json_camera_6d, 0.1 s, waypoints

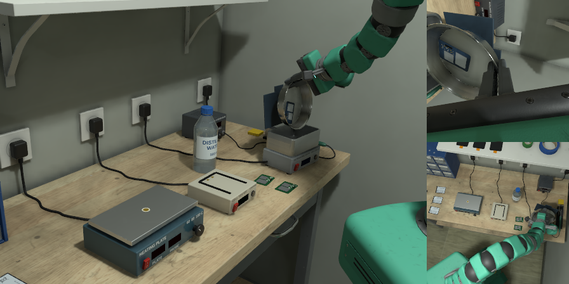R 223 -171 1290, -58 17 79, -50 -84 -18, 5. Camera 1402, 5 -93 -36
{"arm": {"position": [0.223, -0.171, 1.290], "rotation": [-0.639, 0.508, -0.578, -0.504, -0.844, -0.185], "gripper": 0.005}}

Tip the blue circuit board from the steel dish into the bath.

{"arm": {"position": [0.230, -0.167, 1.291], "rotation": [-0.675, 0.432, -0.598, -0.371, -0.899, -0.231], "gripper": 0.000}}
